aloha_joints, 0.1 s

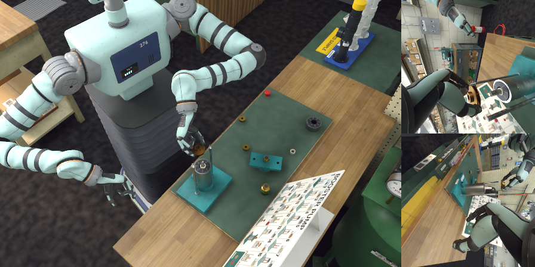R joints -5 71 0 130 85 -53 -36, 397 -309 163, 56 -15 -82, 27 96 0, 32, tips 13 8 105, 13 70 106, 5 37 62. L joints 75 32 -63 120 59 -92 37, 452 -47 255, 65 16 -74, -25 97 -1, 26, tips 12 -13 104, 13 -64 106, 6 -38 53. Torso joints 301. Base. Camera 949 -385 1144, -48 35 -80, 64 76 -5
[1.302, 0.559, -1.093, 2.091, 1.035, -1.605, 0.652, 0.32, 0.012, -0.013, 0.104, 0.013, -0.064, 0.106, 0.006, -0.038, 0.053, -0.080, 1.244, -0.006, 2.276, 1.477, -0.931, -0.625, 0.40, 0.013, 0.008, 0.105, 0.013, 0.070, 0.106, 0.005, 0.037, 0.062, 0.301, 0.000, 0.000, 0.000]

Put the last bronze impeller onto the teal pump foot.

[1.253, 0.545, -1.128, 2.060, 0.956, -1.562, 0.639, 0.13, 0.013, -0.031, 0.101, 0.015, -0.047, 0.102, 0.006, -0.038, 0.053, -0.077, 1.244, -0.008, 2.276, 1.476, -0.933, -0.622, 0.40, 0.013, 0.009, 0.105, 0.013, 0.070, 0.106, 0.005, 0.037, 0.062, 0.301, 0.000, 0.000, 0.000]
